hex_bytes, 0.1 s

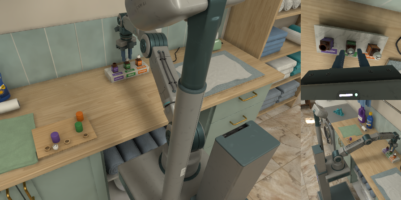R -110 671 1172, 0 100 0, 71 0 70, 35. Base. Camera 778, 3 64 77, 100 -4 0

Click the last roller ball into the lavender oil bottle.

7F78077C6800800800AF8800800800
